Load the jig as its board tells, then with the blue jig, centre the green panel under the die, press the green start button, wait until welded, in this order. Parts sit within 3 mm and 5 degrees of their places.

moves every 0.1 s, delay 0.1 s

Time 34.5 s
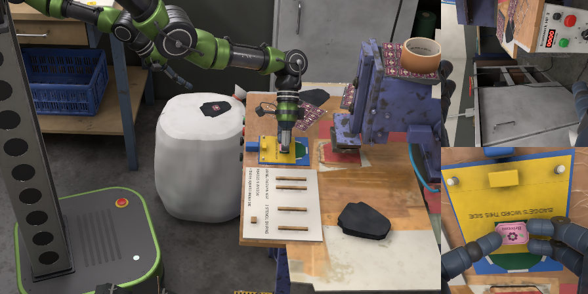C541 R543776567499600497507503600023t500479629i512520631m488520631e470683563 L478755637595531496469595501126t500575645i512426647m488426647e351696659

hold
R499500499
R500501499
R500502499
R500502500t500503499m500498499
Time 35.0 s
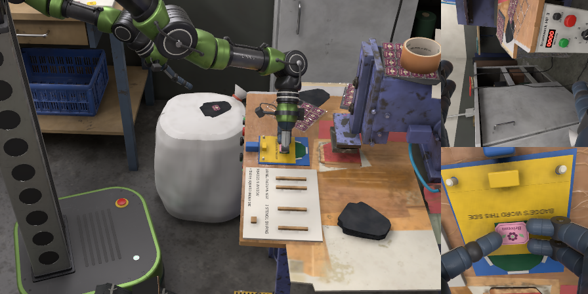C541 R543776567499600497507503600023t500479629i512520631m488520631e471683563 L478755637595531496469595501126t500575645i512426647m488426647e351696659

Rt500501500i500499500m500499500
Rt500499500i500501500m500501500
Rt500498500i500503500m500503500
Rt500497500
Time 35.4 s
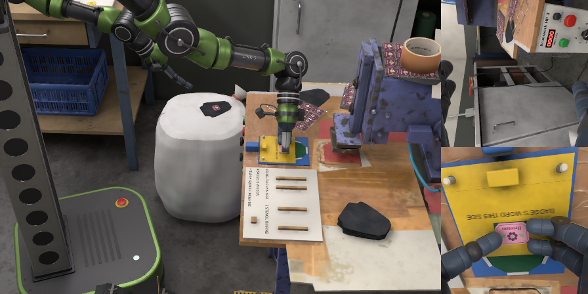C541 R543777567500600497507503600024t500479630i512520631m488520631e471682563 L478755637595531496469595501126t500575645i512426647m488426647e351696659

Ri500503500
hold
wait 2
R497490500500499499500
R493482500500499498500t500498500i500501500m500502500
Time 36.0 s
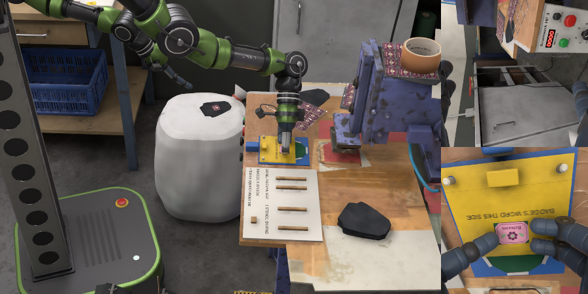C541 R543777567500600497507503600029t500476630i512523631m488522631e471682563 L478755637595531496469595501126t500575645i512426647m488426647e351696659

R480482501501499493500
R467487501503499488500
R456493501504498485500
R451495501505498483500
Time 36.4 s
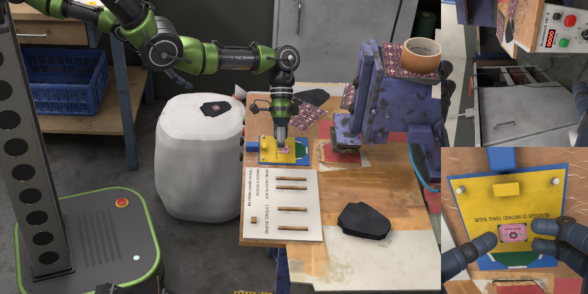C541 R539772568506600498506502600032t500474630i512524631m488524631e458690560 L479755637595531496469595501126t500575645i512426647m488426647e351696659

R453497501505498483500
R461498501504499486500
R473499500503499490500
R484499500
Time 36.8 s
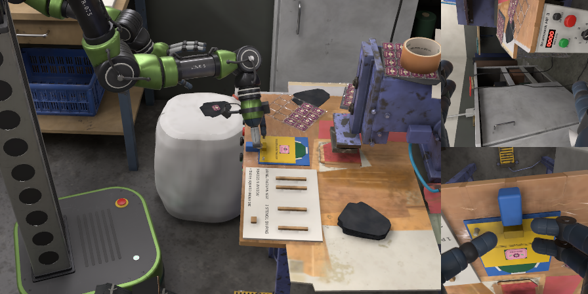C541 R525771568523597503504496600033t500474630i512524631m488524631e433700552 L478755637595531496469595501126t500575645i512426647m488426647e351696659

hold
hold
hold
hold
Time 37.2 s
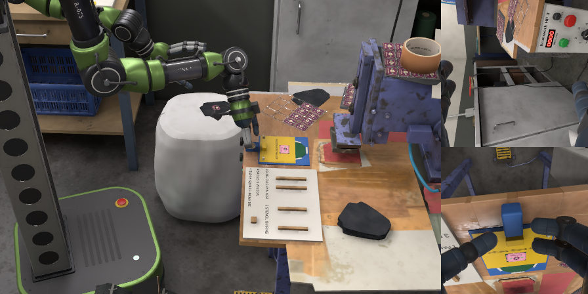C541 R521771568528596505503494600033t500474630i512524631m488524631e428701550 L478755637595531496469595501126t500575645i512426647m488426647e351696659

R499506500
R499512500
R499516500
R499516500
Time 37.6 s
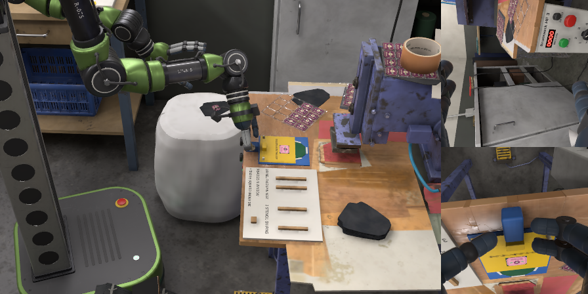C541 R521774568528596505503494600033t500474630i512524631m488524631e428701550 L478755637595531496469595501126t500575645i512426647m488426647e351696659

R499511500
hold
hold
Rt500504500i500495500m500496500
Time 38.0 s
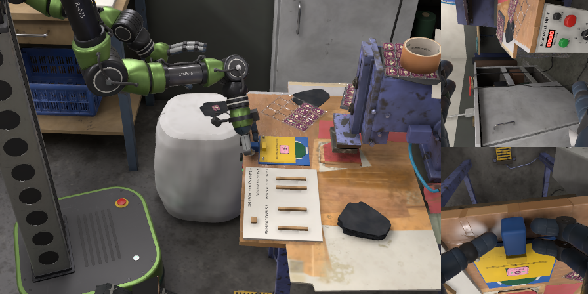C541 R521777568528596505503494600033t500474630i512524631m488524631e429701551 L478755637595531496469595501126t500575645i512426647m488426647e351696659

Rt500505500m500495500
Rt500505500i500495500m500495500
Rt500505500i500494500m500495500
Rt500505500i500495500m500495500
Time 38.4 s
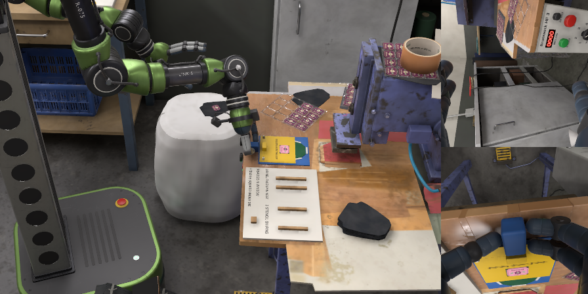C541 R521777568528596505503494600023t500479630i512519631m488520631e429701551 L478755637595531496469595501126t500575645i512426647m488426647e351696659

Rt500505500i500494500m500495500
Rt500501499i500499499m500499499
Rt500507495i500494496m500495497
Rt500513491i500490494m500491495
Rt500517488i500487492m500488493
R500499500501500499500t500516490i500487493m500488494
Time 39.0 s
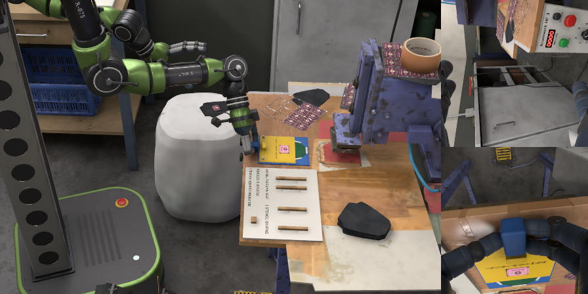C541 R521777568528596505503494600017t500482629i512516630m488516630e429701551 L478755637595531496469595501126t500575645i512426647m488426647e351696659

R499496500501500498500i500487494
R499494499500500497500
R499492499500500496500
R499493499
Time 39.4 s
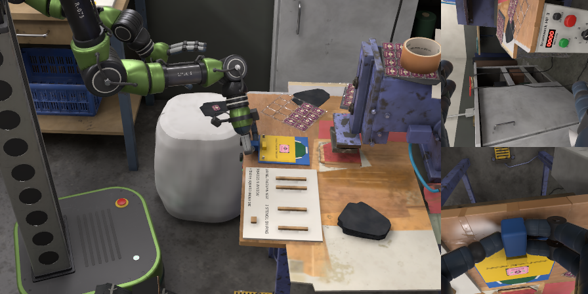C541 R521776568529595506503493600016t500483628i512516630m488516630e428701550 L478755637595531496469595501126t500575645i512426647m488426647e351696659

R499495500500500497500
R499496500
hold
hold
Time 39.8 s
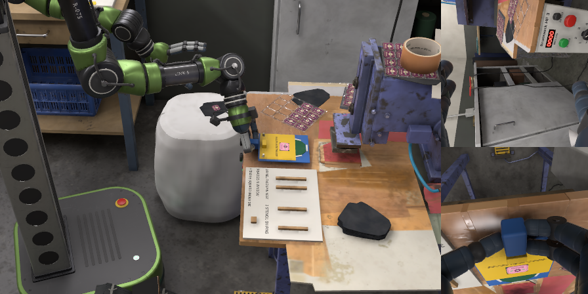C541 R521775568532595506503493600016t500483628i512516630m488516630e426701550 L478755637595531496469595501126t500575645i512426647m488426647e351696659

R499499500
hold
R504499500
R512499499
R524499498
R537499497t500514492m500487493
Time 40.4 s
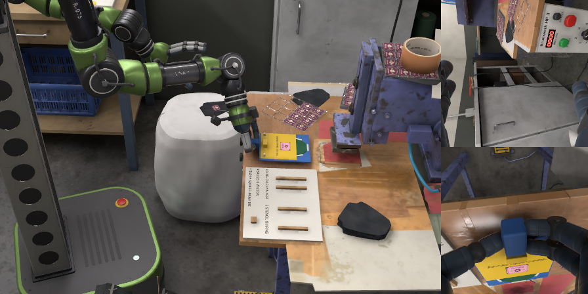C541 R522775568532594506503493600016t500483628i512516630m488516630e427701550 L478755637595531496469595501126t500575645i512426647m488426647e351696659

R547499496
R554498495
R555498495500499500500
R555498495
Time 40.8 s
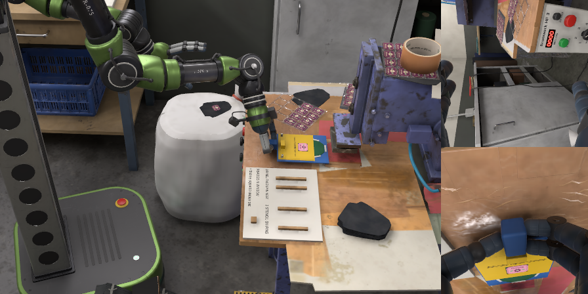C541 R536775567532595506503493600016t500483628i512516630m488516630e440698554 L478755637595531496469595501126t500575645i512426647m488426647e351696659

R550498495
R543497496
R533498497
R523500498500500501500
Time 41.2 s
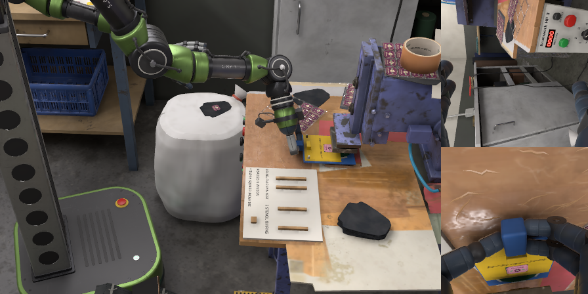C541 R553775566532595506502493600016t500483628i512516630m488516630e458691558 L478755637595531496469595501126t500575645i512426647m488426647e351696659

R514502499500500502500
R507504499500500503500
R502504500500500503500t500507497i500493498m500493497
Rt500500499i500499500m500499500
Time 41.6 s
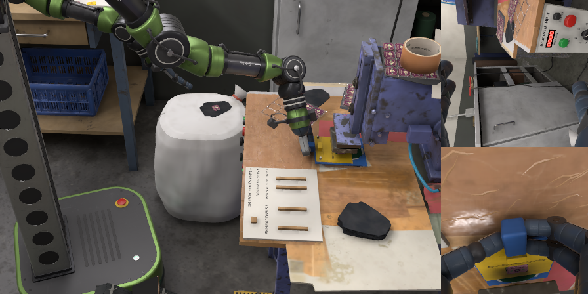C541 R559776566530595506502493600016t500483628i512516630m488516630e467686559 L478755637595531496469595501126t500575645i512426647m488426647e351696659

Rt500499500i500501500m500501500
Rt500498499i500503499m500503500
Rt500497500i500504500m500504500
Rt500494500i500507500m500507500
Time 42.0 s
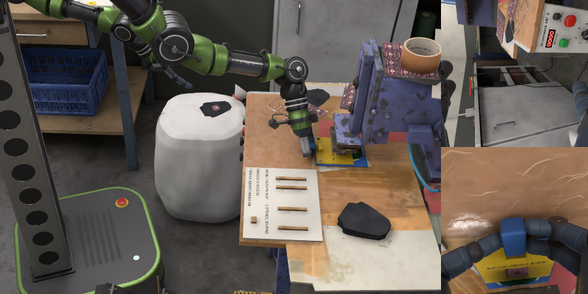C541 R560777566528596506502493600020t500480628i512518630m488518630e469684560 L478755637595531496469595501126t500575645i512426647m488426647e351696659

hold
Rt500497501
hold
hold
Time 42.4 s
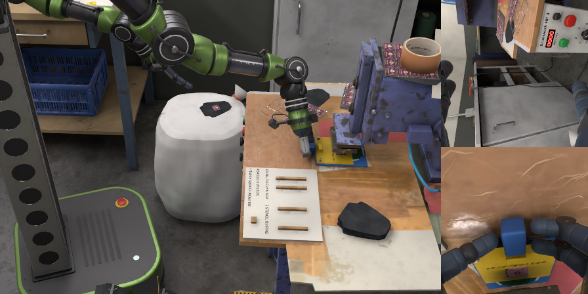C541 R560777566528596506502493600033t500475629i512525631m488524630e469684560 L478755637595531496469595501126t500575645i512426647m488426647e351696659

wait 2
R498490499 L505505498
R494480499t500495500i500504500m500504500 L512512497
R481471498t500487507i500512507m500512507 L523523494
R466466498t500483516i500519516m500519516 L532531493
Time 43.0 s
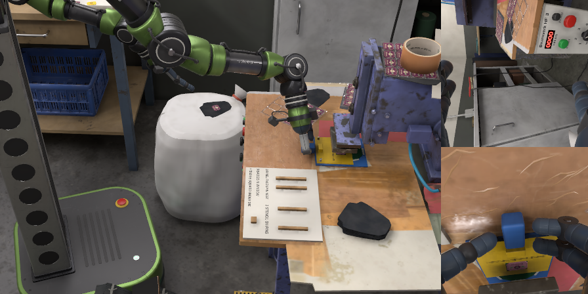C541 R559773565528596506502493600037t500472630i512527631m488527631e467686559 L481757636595531496469595501126t500575645i512426647m488426647e352696659

R452466497t500479514i500524514m500524514 L539538491500501500500
R444468496t500485508 L542542490
R445473496t500488502i500510502m500510502 L543543490
R451477497 L543541491
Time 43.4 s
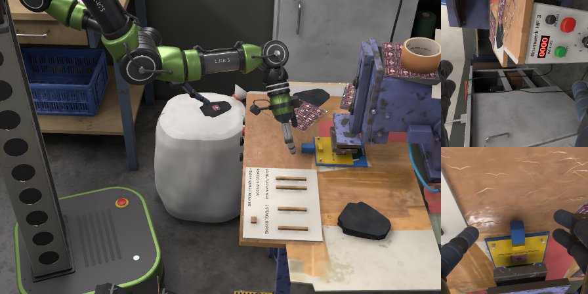C541 R544763564528596506502493600085t500450645i512551646m488551646e449695555 L493770633595530496470595501126t500575645i512426647m488426647e367700655

R462483497i500502500m500502500 L541535492
R472488498 L538528493
R483493499 L534519495
L531512496
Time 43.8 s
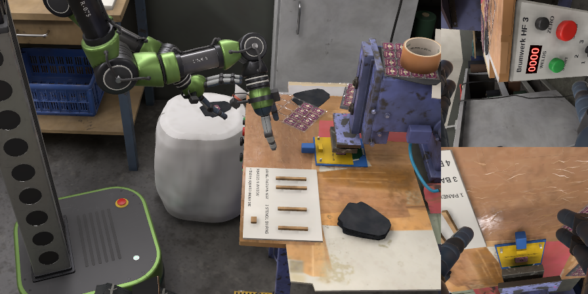C541 R533757563528596506502493600092t500445645i512554647m488554647e435699552 L507781631595530496470595501126t500575645i512426647m488426647e386702650

L526507497
L520503498
L512501499500501500500
hold
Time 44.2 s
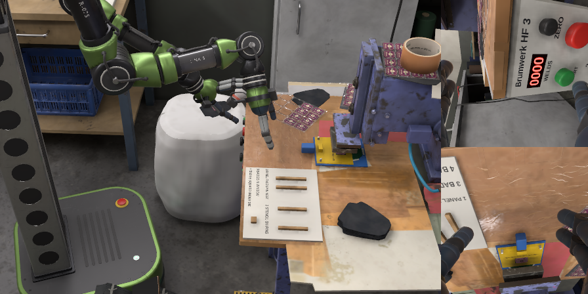C541 R531757563528596506502493600092t500445645i512554647m488554647e434700551 L516784630595531496469595501126t500575645i512426647m488426647e398700648

hold
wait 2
R499499500
L500499500
L502499500
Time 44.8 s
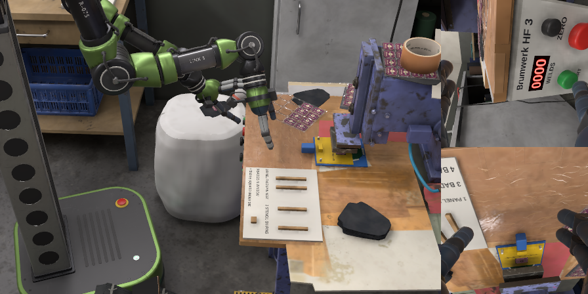C541 R531757563528596506502493600092t500445645i512554647m488554647e434700551 L516784630595531495469595501126t500575645i512426647m488426647e399700647

L504499499
L506500499
L507500499
L507500500
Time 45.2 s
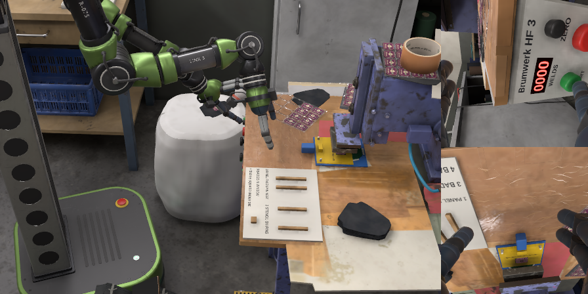C541 R531757563528596506502493600092t500445645i512554647m488554647e434700551 L518784630595531495469595501126t500575645i512426647m488426647e401700647

L507499500
L508498500
L508499500
L508499500
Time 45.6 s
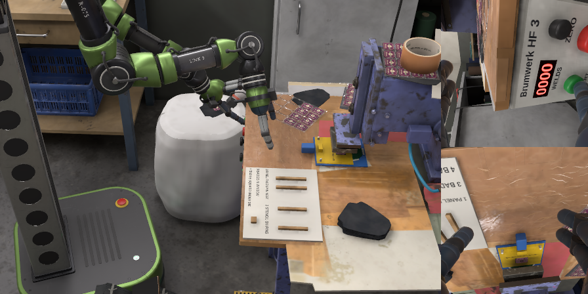C541 R531757563528596506502493600092t500445645i512554647m488554647e434700551 L520784630595531495469595501126t500577645i512426647m488426647e403699647

L509499499t500498501
L499499500500500499500t500497501
Lt500496502
Lt500495502
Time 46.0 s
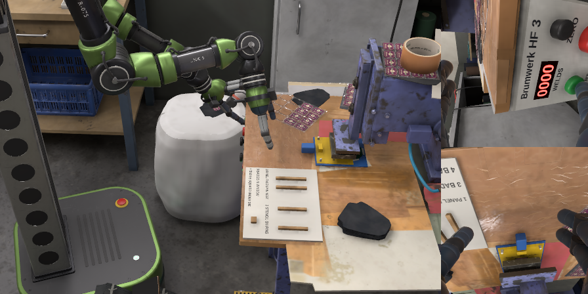C541 R531757563528596506502493600092t500445645i512554647m488554647e434700551 L520784630594533495467594501126t500577644i512426647m488426647e405699646

hold
Lt500495502
hold
L497497500
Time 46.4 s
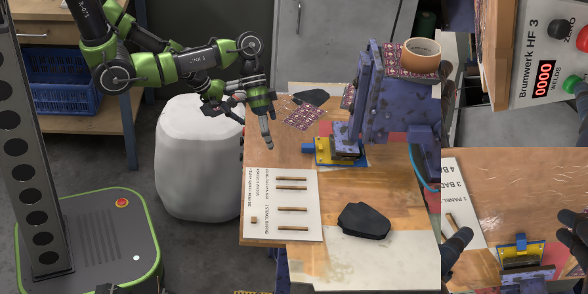C541 R531757563528596506502493600092t500445645i512554647m488554647e434700551 L520784630594533495467595501126t500576645i512426647m488426647e404699647

L489495501500500498500
L477493501t500495503
L464490502
L454490503t500499500
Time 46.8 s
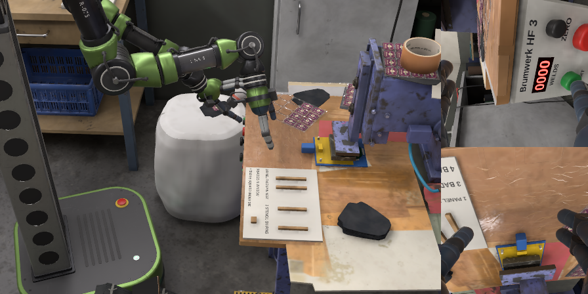C541 R531757563528596506502493600092t500445645i512554647m488554647e434700551 L516783630595532495468595501126t500573647i512426647m488426647e400700647

L453489503t500502499
L459490503t500503498
L468492503
L479494502
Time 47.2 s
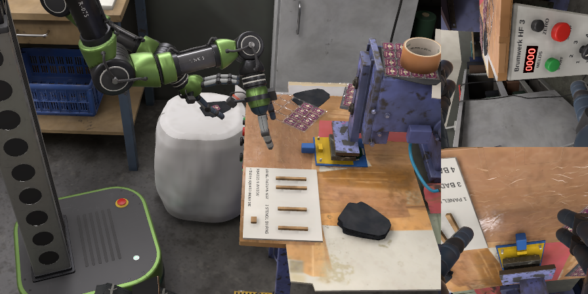C541 R531757563528596506502493600092t500445645i512554647m488554647e434700551 L502780631595531495469595501126t500574646i512426647m488426647e384702651

L488497501
hold
hold
hold
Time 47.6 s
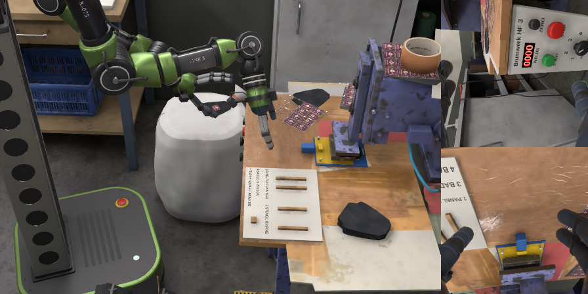C541 R531757563528596506502493600092t500445645i512554647m488554647e434700551 L498779631595531495469595501126t500575645i512426647m488426647e378701652

hold
hold
hold
hold
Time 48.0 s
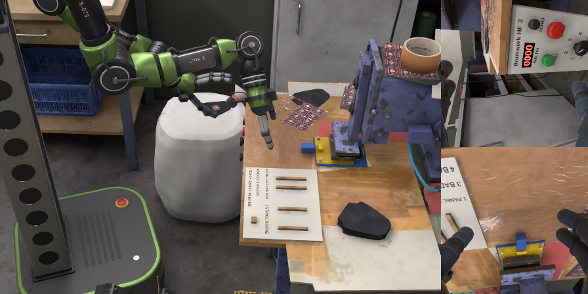C541 R531757563528596506502493600092t500445645i512554647m488554647e434700551 L498779631595531495469595501126t500575645i512426647m488426647e378701652

hold
hold
hold
hold
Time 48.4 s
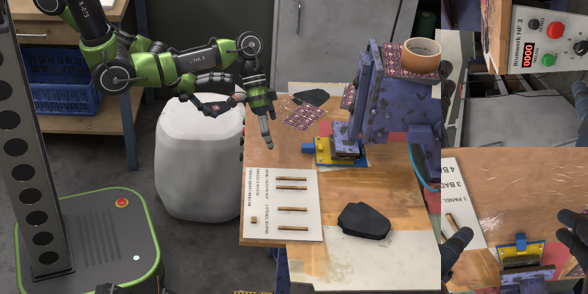C541 R531757563528596506502493600092t500445645i512554647m488554647e434700551 L498779631595531495469595501126t500575645i512426647m488426647e378701652

hold
hold
hold
hold
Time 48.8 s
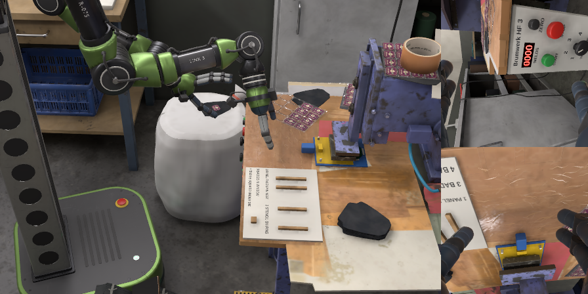C541 R531757563528596506502493600092t500445645i512554647m488554647e434700551 L498779631595531495469595501126t500575645i512426647m488426647e378701652

L499499500
hold
hold
hold
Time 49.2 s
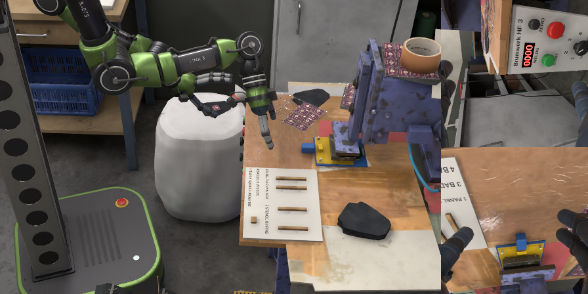C541 R531757563528596506502493600092t500445645i512554647m488554647e434700551 L498779631595531495469595501126t500575645i512426647m488426647e378701652

hold
hold
hold
hold
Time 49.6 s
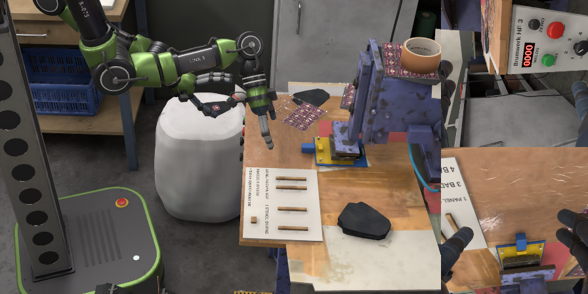C541 R531757563528596506502493600092t500445645i512554647m488554647e434700551 L498779631595531495469595501126t500575645i512426647m488426647e378701652

hold
hold
hold
hold
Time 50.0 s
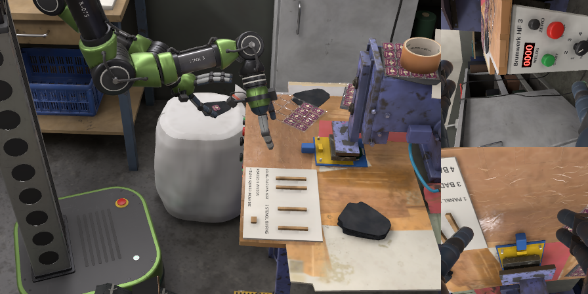C541 R531757563528596506502493600092t500445645i512554647m488554647e434700551 L498779631595531495469595501126t500575645i512426647m488426647e378701652

hold
hold
hold
hold
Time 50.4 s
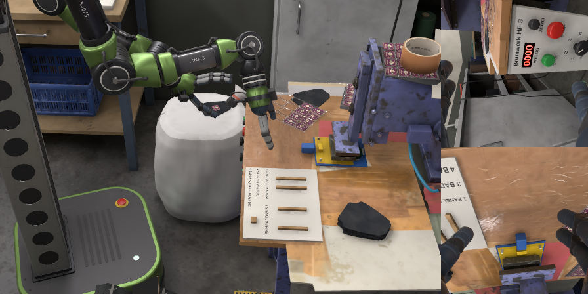C541 R531757563528596506502493600092t500445645i512554647m488554647e434700551 L498779631595531495469595501126t500575645i512426647m488426647e378701652

hold
hold
hold
hold
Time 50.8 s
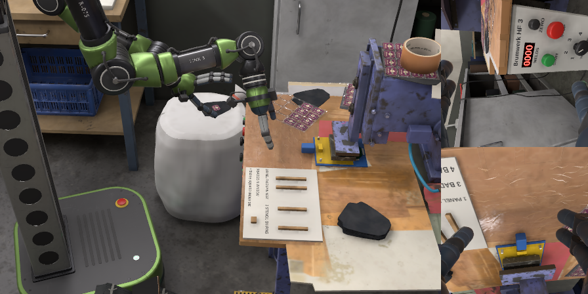C541 R531757563528596506502493600092t500445645i512554647m488554647e434700551 L498779631595531495469595501126t500575645i512426647m488426647e378701652

hold
hold
hold
hold
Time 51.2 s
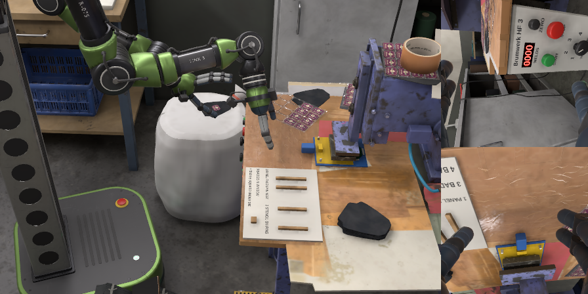C541 R531757563528596506502493600092t500445645i512554647m488554647e434700551 L498779631595531495469595501126t500575645i512426647m488426647e378701652

hold
hold
hold
hold
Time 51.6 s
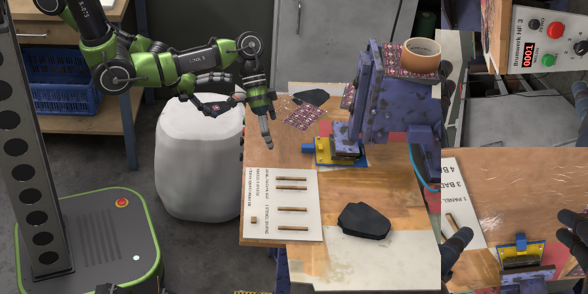C541 R531757563528596506502493600092t500445645i512554647m488554647e434700551 L498779631595531495469595501126t500575645i512426647m488426647e378701652

hold
hold
hold
hold
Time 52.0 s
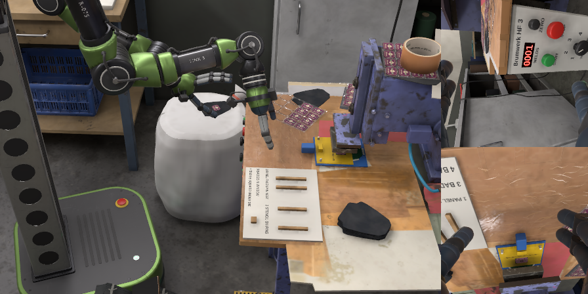C541 R531757563528596506502493600092t500445645i512554647m488554647e434700551 L498779631595531495469595501126t500575645i512426647m488426647e378701652

hold
hold
hold
hold
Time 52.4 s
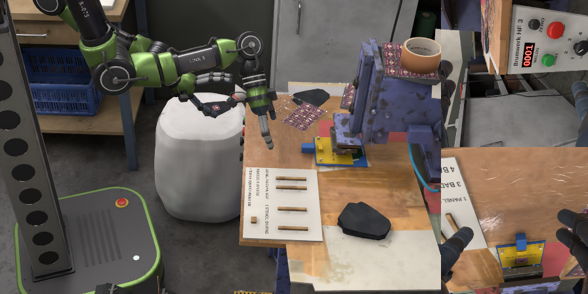C541 R531757563528596506502493600092t500445645i512554647m488554647e434700551 L498779631595531495469595501126t500575645i512426647m488426647e378701652

hold
hold
hold
hold
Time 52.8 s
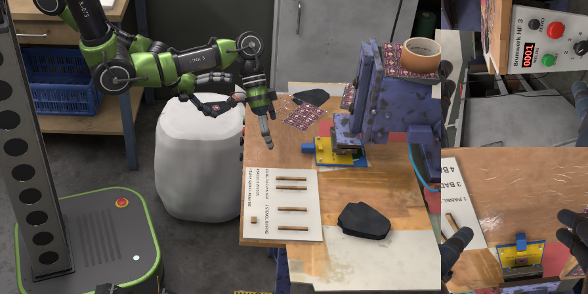C541 R531757563528596506502493600092t500445645i512554647m488554647e434700551 L498779631595531495469595501126t500575645i512426647m488426647e378701652

hold
hold
hold
hold
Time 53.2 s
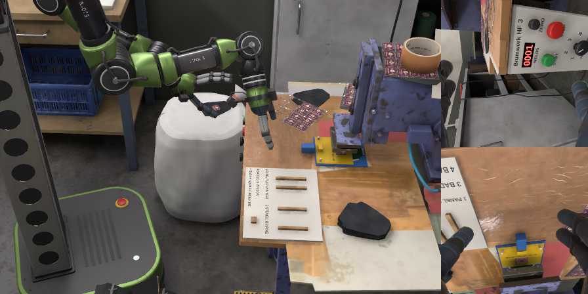C541 R531757563528596506502493600092t500445645i512554647m488554647e434700551 L498779631595531495469595501126t500575645i512426647m488426647e378701652

hold
hold
hold
hold
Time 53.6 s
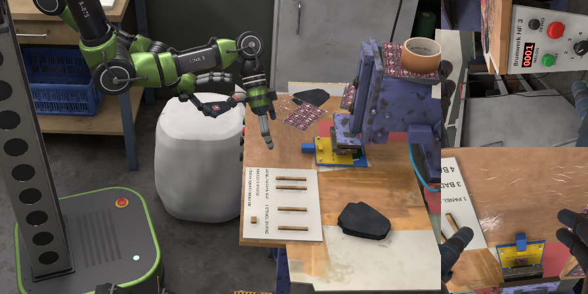C541 R531757563528596506502493600092t500445645i512554647m488554647e434700551 L498779631595531495469595501126t500575645i512426647m488426647e378701652

done
